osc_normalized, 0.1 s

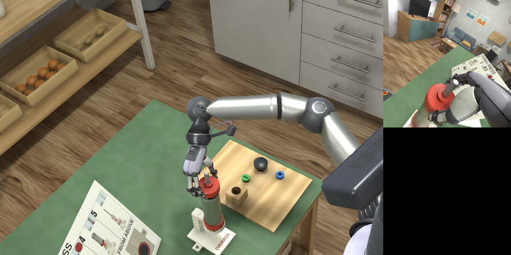R 508 -117 265, -34 6 -94, 17 98 0, 52, tips 13 6 105, 20 70 105, 5 70 105, -8 36 47. Base. Camera 52 589 1401, 38 -56 -73, -89 -44 -12

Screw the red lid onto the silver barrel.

[0.001, -0.004, -0.023, 0.003, 0.003, -0.027, 0.09, 0.000, 0.000, 0.000, 0.000, 0.000, 0.000, 0.000, 0.000, 0.000, 0.000, 0.000, 0.000, 0.000, 0.000, 0.000]
